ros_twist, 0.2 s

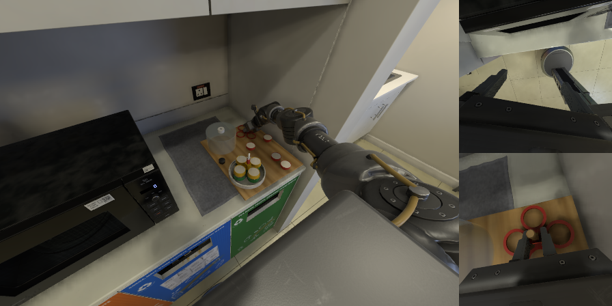R 752 -562 956, 63 1 -78, 2 -100 0, 21. L 351 330 1320, 0 0 -100, -34 -94 0, 110. Base. Head -32 46. Camera 119 -42 1586, 59 -37 -72, -53 -85 0

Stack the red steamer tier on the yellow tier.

right_twist: {linear: {x: -0.001, y: 0.003, z: 0.105}, angular: {x: 0.00, y: 0.00, z: 0.00}}
right_gripper: {position: 0.000}
left_twist: {linear: {x: 0.000, y: 0.000, z: 0.000}, angular: {x: 0.00, y: 0.00, z: 0.00}}
left_gripper: {position: 0.110}
cmd_vel: {linear: {x: 0.000, y: 0.000}, angular: {z: 0.00}}
head: {pan: 0.00, tilt: 0.00}
